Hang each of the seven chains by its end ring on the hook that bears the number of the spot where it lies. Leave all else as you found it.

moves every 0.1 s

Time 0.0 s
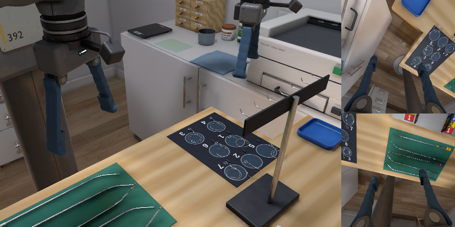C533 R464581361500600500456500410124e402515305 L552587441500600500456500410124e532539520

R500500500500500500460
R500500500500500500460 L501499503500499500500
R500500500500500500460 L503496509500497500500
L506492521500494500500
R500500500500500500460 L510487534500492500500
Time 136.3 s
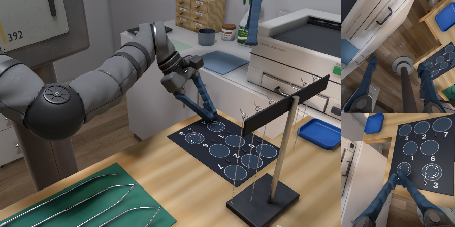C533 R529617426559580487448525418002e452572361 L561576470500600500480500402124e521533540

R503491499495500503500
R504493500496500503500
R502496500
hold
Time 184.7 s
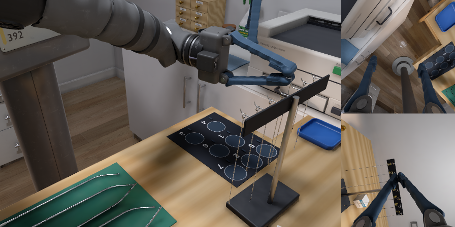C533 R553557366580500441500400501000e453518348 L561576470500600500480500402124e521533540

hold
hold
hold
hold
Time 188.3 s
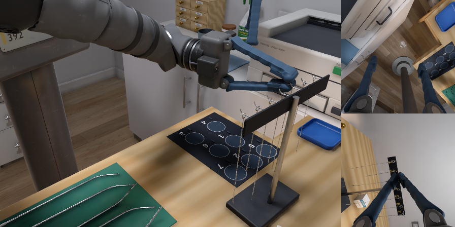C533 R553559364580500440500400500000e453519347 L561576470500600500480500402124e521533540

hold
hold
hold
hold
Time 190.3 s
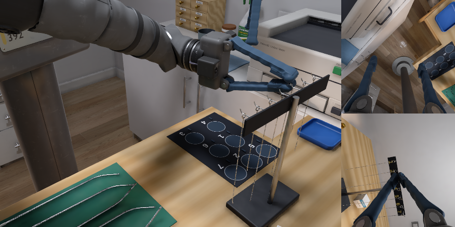C533 R553559364580500441500400500000e453519347 L561576470500600500480500402124e521533540

hold
hold
hold
hold
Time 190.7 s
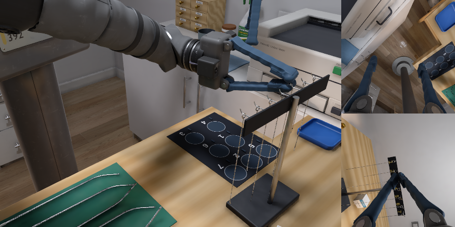C533 R553559364580500441500400500000e453519347 L561576470500600500480500402124e521533540

hold
hold
hold
hold
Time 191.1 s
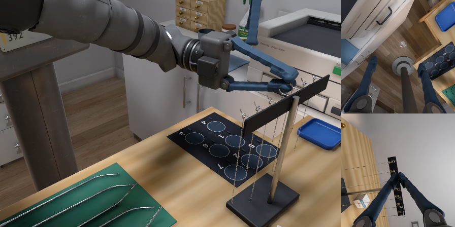C533 R553559364580500441500400500000e453519347 L561576470500600500480500402124e521533540

hold
hold
hold
hold
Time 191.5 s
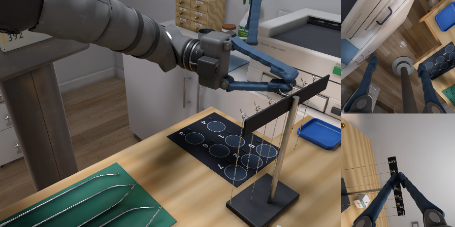C533 R553559364580500441500400500000e453519347 L561576470500600500480500402124e521533540

R500501500500500500507
hold
hold
hold
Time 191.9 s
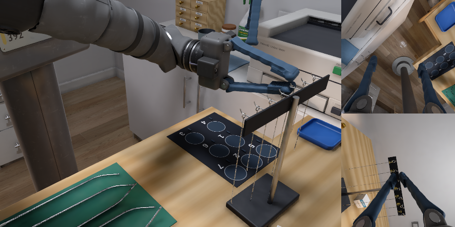C533 R553559364580500440500400500013e453519347 L561576470500600500480500402124e521533540

hold
hold
hold
R500501500
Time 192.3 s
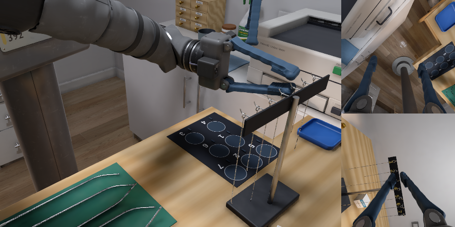C533 R553559364580500440500400500013e453519347 L561576470500600500480500402124e521533540

R500502501
R499505502
R498508504
R496510506e503505503
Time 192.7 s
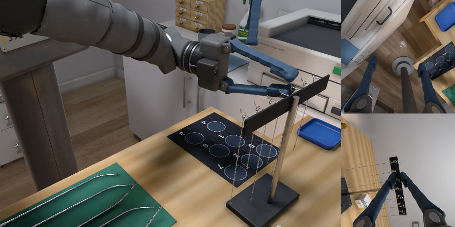C533 R553561364580500441500400500013e453521347 L561576470500600500480500402124e521533540

R495511509
R494510512
R492509515
R493505514
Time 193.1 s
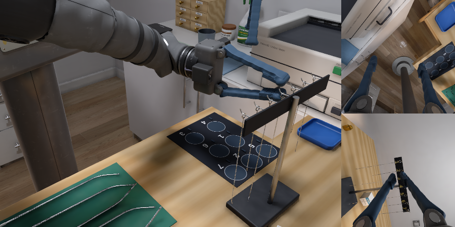C533 R551564368580500441500400500013e454523349 L561576470500600500480500402124e521533540

hold
hold
hold
hold
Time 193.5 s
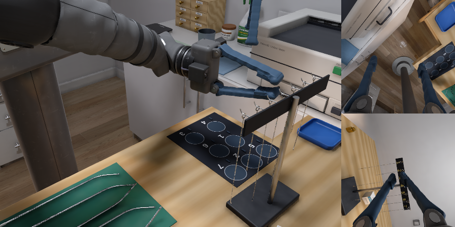C533 R549565370580500441500400500013e455525349 L561576470500600500480500402124e521533540

hold
hold
hold
hold
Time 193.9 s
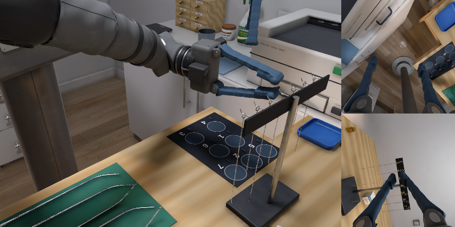C533 R549565370580500441500400500013e455525349 L561576470500600500480500402124e521533540

hold
hold
hold
hold
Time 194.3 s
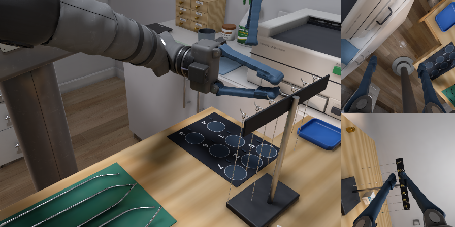C533 R549565370580500441500400500013e455525349 L561576470500600500480500402124e521533540

hold
hold
hold
hold
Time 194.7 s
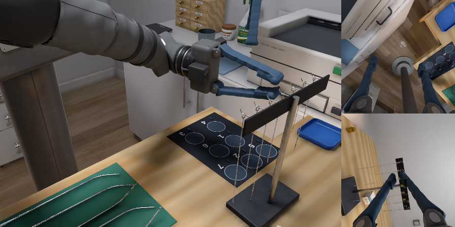C533 R549565370580500441500400500013e455525349 L561576470500600500480500402124e521533540

hold
hold
R488495512e500498500
R477490523
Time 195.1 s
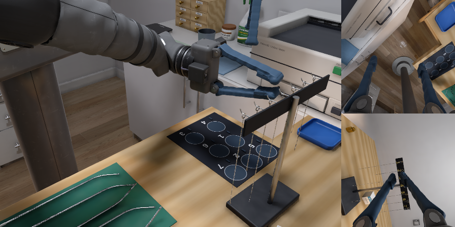C533 R549565371580500440500400500013e455525349 L561576470500600500480500402124e521533540

R470486530
R473487526500500500500
R483491517e501505501
hold
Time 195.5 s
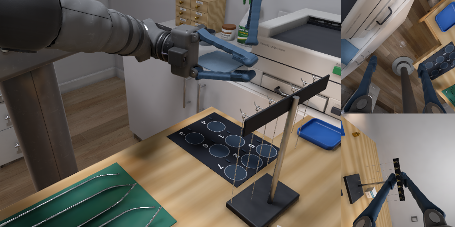C533 R539560380581501441500400499013e455526349 L561576470500600500480500402124e521533540

hold
hold
hold
hold
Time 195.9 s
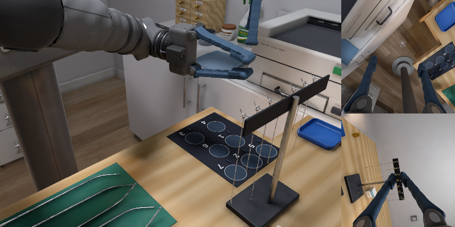C533 R539560381581500441500400500013e455526349 L561576470500600500480500402124e521533540

hold
hold
hold
hold
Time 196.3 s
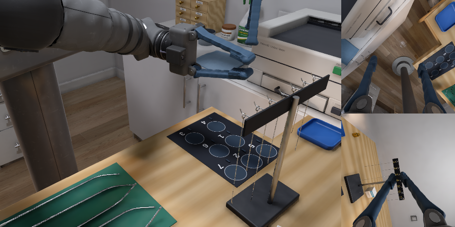C533 R539560381581500441500400500013e455526349 L561576470500600500480500402124e521533540

hold
hold
hold
hold
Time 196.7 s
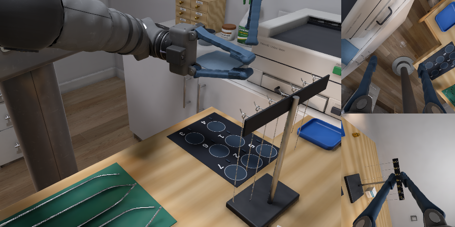C533 R539560381581500441500400500013e455526349 L561576470500600500480500402124e521533540

hold
hold
hold
hold
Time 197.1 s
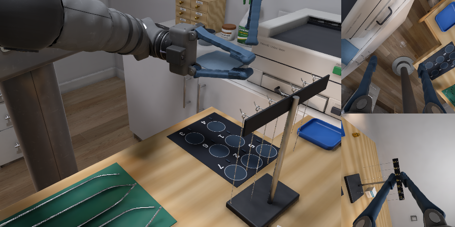C533 R539560381581500441500400500013e455526349 L561576470500600500480500402124e521533540

hold
hold
hold
hold
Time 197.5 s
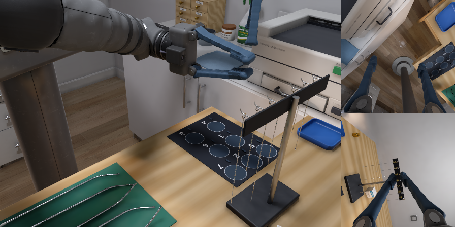C533 R539560381581500441500400500013e455526349 L561576470500600500480500402124e521533540

hold
hold
hold
hold
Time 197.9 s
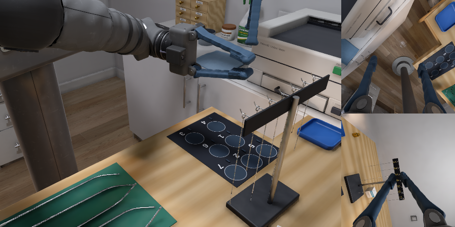C533 R539560381581500441500400500013e455526349 L561576470500600500480500402124e521533540

hold
hold
hold
hold
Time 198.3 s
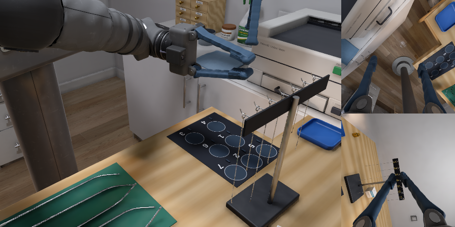C533 R539560381581500441500400500013e455526349 L561576470500600500480500402124e521533540

hold
hold
hold
hold
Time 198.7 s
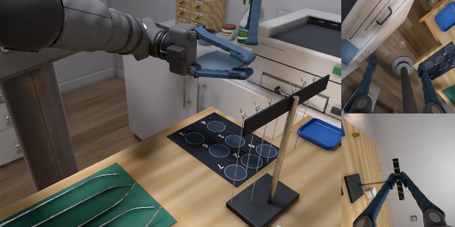C533 R539560381581500441500400500013e455526349 L561576470500600500480500402124e521533540

hold
hold
hold
hold
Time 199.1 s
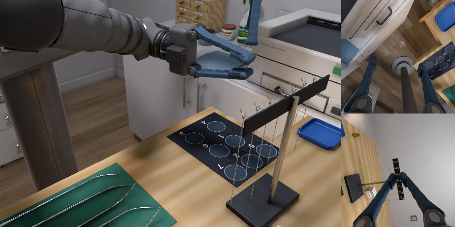C533 R539560381581500441500400500013e455526349 L561576470500600500480500402124e521533540

hold
hold
hold
hold
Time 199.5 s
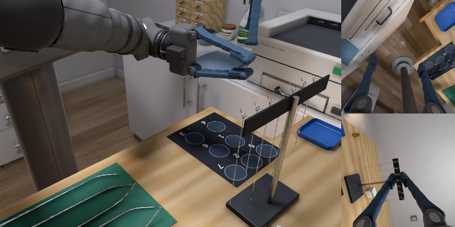C533 R539560381581500441500400500013e455526349 L561576470500600500480500402124e521533540

hold
hold
hold
hold
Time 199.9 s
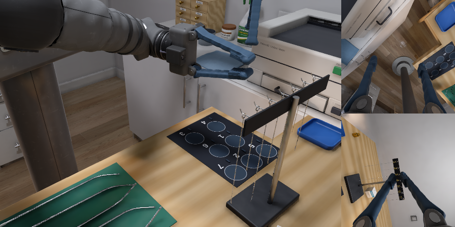C533 R539560381581500441500400500013e455526349 L561576470500600500480500402124e521533540

hold
hold
hold
hold
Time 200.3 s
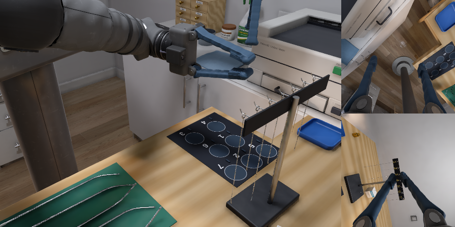C533 R539560381581500441500400500013e455526349 L561576470500600500480500402124e521533540

done
